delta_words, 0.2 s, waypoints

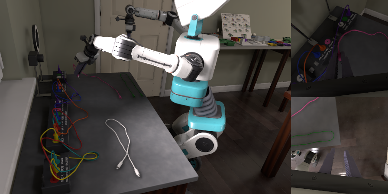R -87 448 1585, 0 100 1, -5 -1 100, 30. L -351 510 1179, -49 82 28, 51 1 86, 10. Base. Camera 1370, 4 47 88, 100 -9 0

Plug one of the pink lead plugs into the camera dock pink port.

R right 0 L left 29 up 1 away 2 tipaway 5 ccw 12 tipleft 10 close 10 B500500500
